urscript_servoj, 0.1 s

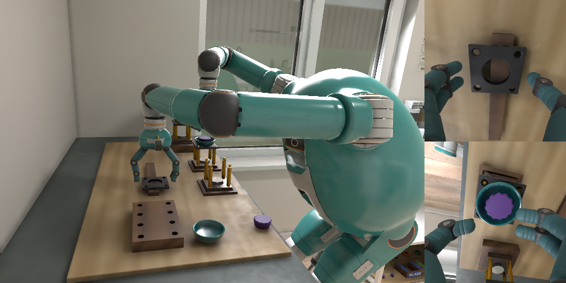R joints 131 84 -82 131 110 -86 54, 391 -193 146, 0 0 -100, 93 36 0, 48, tips 0 -33 130, 12 32 131, -12 32 130. L joints 119 35 -78 77 -87 88 74, 558 -9 50, 0 0 -100, 99 10 0, 87, tips 0 52 146, 12 -52 147, -12 -52 147. Torso joints 343. Base. Camera 527 839 407, -15 -95 -28, -99 14 5
servoj([2.2819, 1.4613, -1.4341, 2.2850, 1.9208, -1.5049, 0.9444]) # right
rq_move(158) # right
set_thumb([0.000, -0.033, 0.130]) # right
set_index([0.012, 0.032, 0.131]) # right
set_middle([-0.012, 0.032, 0.130]) # right
servoj([2.0695, 0.6114, -1.3563, 1.3445, -1.5226, 1.5333, 1.2854]) # left
rq_move(79) # left
set_thumb([0.000, 0.052, 0.146]) # left
set_index([0.012, -0.052, 0.147]) # left
set_middle([-0.012, -0.052, 0.147]) # left
set_torso([0.343])
set_base([0.000, 0.000, 0.0000])

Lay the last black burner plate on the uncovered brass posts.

set_thumb([0.000, -0.032, 0.130]) # right
set_middle([-0.012, 0.031, 0.130]) # right
servoj([2.0516, 0.6060, -1.3651, 1.3449, -1.5379, 1.5148, 1.2880]) # left
rq_move(99) # left
set_thumb([0.000, 0.043, 0.146]) # left
set_index([0.012, -0.045, 0.147]) # left
set_middle([-0.012, -0.044, 0.147]) # left
